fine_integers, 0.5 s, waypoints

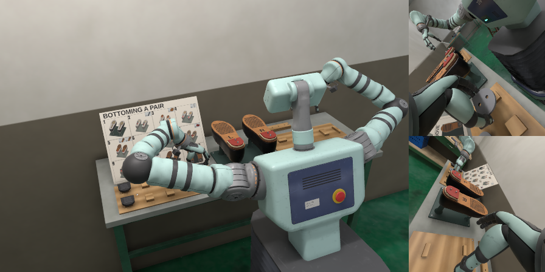R 436 -224 228, 0 0 -100, 57 82 0, 81, tips 12 -10 103, 18 88 104, 3 89 105. L 395 270 97, 0 1 -100, 0 100 1, 47, tips 13 -10 104, 18 -69 105, 3 -69 105. Base. Camera -710 601 913, 82 -27 -51, -33 -94 -4
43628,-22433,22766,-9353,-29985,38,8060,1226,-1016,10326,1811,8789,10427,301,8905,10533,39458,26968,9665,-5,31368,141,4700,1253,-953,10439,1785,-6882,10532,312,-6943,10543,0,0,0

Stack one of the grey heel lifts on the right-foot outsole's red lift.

43688,-22407,22750,-9352,-29983,40,8060,1232,-1013,10328,1806,8794,10424,295,8906,10534,39840,16615,19198,-10,31390,43,3210,1376,-2407,10265,1763,-6017,10456,321,-6368,10463,4,11,0
